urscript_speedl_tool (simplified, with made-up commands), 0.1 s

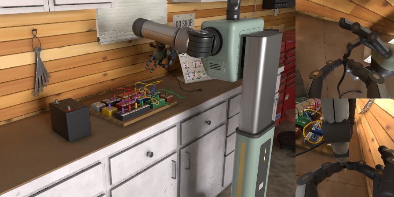R 68 464 2017, -75 43 -51, -66 -52 54, 5, tips 0 -13 128, 23 78 145, 0 10 130, -23 78 145. L 73 442 1998, -2 73 68, 74 -45 50, 10, tips 0 15 145, 23 -102 129, 0 -12 147, -23 -101 131. Base. Camera 658, -1 33 94, 100 2 0

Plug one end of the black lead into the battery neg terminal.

right: speedl(in_tool([0.000, 0.000, 0.000, 0.00, 0.00, 0.00]), a=5)
right: rq_move(255)
right: set_thumb([0.000, 0.000, 0.000])
right: set_index([0.000, 0.000, 0.000])
right: set_middle([0.000, 0.000, 0.000])
right: set_ring([0.000, 0.000, 0.000])
left: speedl(in_tool([0.000, 0.000, 0.000, 0.00, 0.00, 0.00]), a=5)
left: rq_move(255)
left: set_thumb([0.000, -0.051, -0.018])
left: set_index([0.000, 0.000, 0.000])
left: set_middle([0.000, 0.017, -0.028])
left: set_ring([0.000, 0.000, 0.000])
set_base([0.000, 0.000, 0.00])
